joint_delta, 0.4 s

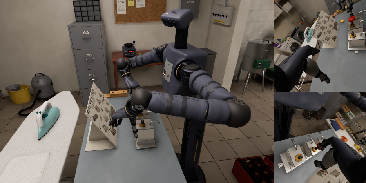R joints 62 33 -63 122 98 -81 -37, 326 -20 248, 0 1 -100, -50 86 1, 45, tips 15 17 124, 24 77 125, 7 77 125, -10 40 66, -21 39 60. L joints 81 93 -73 111 116 -68 -39, 420 381 312, 0 0 -100, -57 82 0, 96, tips 15 12 123, 21 -106 124, 4 -106 125, -13 -107 122, -28 -104 102. Torso joints 781. Base. Camera 465 991 807, -14 -88 -46, -99 16 -2

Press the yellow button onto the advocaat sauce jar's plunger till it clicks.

R433658521473526517345500t500500500i500500500m500500500l500500500 L500499500500499499501500 B500500500
